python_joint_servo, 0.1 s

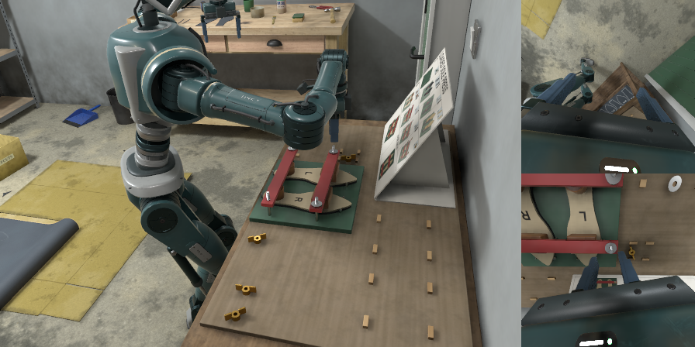R joints 77 51 -74 107 -97 97 -103, 443 -224 138, 0 0 -100, 37 93 0, 36. L joints 97 89 -68 120 -74 115 118, 305 401 287, 0 1 -100, 99 -12 -1, 110. Torso joints 428. Base. Camera -74 -1247 730, 24 82 -53, 94 -32 -8
right.servo_j([1.336, 0.886, -1.298, 1.872, -1.685, 1.698, -1.805])
right.gripper.move(0.036)
left.servo_j([1.690, 1.547, -1.180, 2.095, -1.297, 2.013, 2.058])
left.gripper.move(0.110)
torso.move(0.428)
base.move(0.000, 0.000, 0.000)

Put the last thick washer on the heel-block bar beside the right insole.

base.move(0.004, 0.007, -0.062)
